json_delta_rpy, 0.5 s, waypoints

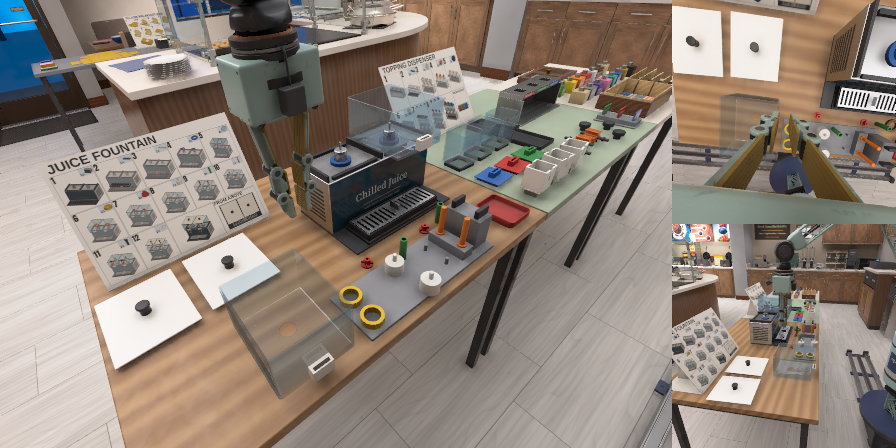R 827 -137 232, -1 -3 -100, -44 -90 3, 20. Base. Camera 518 269 558, 39 -69 -61, -89 -45 -6

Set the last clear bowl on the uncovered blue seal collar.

{"arm": {"position": {"x": 2.8, "y": 187.0, "z": -71.9}, "rotation": {"roll": 1.5, "pitch": -0.6, "yaw": 0.0}}}
